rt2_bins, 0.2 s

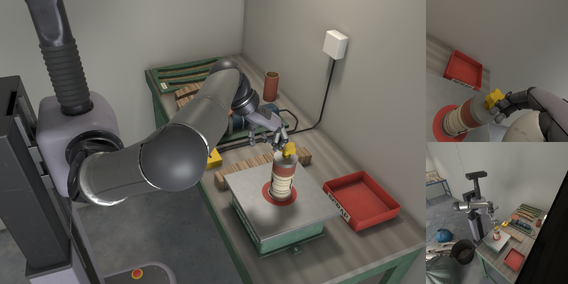R 448 -131 276, 1 0 -100, 87 -50 0, 41, tips 13 11 104, 20 65 105, 6 63 105, -8 34 55. Base. Camera 139 -688 803, 23 73 -64, 95 -31 0

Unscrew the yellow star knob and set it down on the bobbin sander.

0 136 117 128 128 130 122 118 128 128 128 128 128 128 128 130 128 128 128 128 128 128 128
